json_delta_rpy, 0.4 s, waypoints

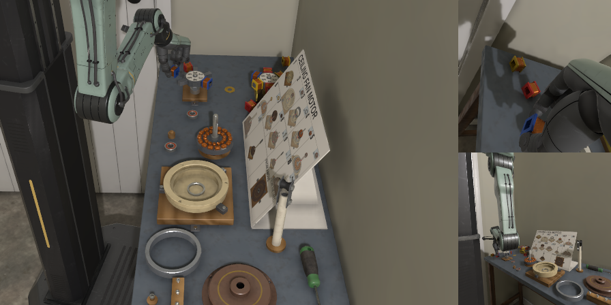R 129 394 68, 3 0 -100, 34 94 1, 11, tips 20 36 148, 21 77 150, 9 54 76, -13 52 67. Base. Camera 506 -1028 1019, -9 74 -66, 98 17 5

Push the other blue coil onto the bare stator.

{"arm": {"position": {"x": 5.3, "y": -2.1, "z": 1.3}, "rotation": {"roll": -0.4, "pitch": 0.3, "yaw": 0.5}, "grip": 0.00, "thumb": {"thumb_x": 1.1, "thumb_y": 15.3, "thumb_z": -4.7}, "index": {"index_x": 2.1, "index_y": -15.8, "index_z": -4.6}, "middle": {"middle_x": 0.0, "middle_y": -0.8, "middle_z": 0.7}, "ring": {"ring_x": 0.0, "ring_y": -0.8, "ring_z": 0.5}}}
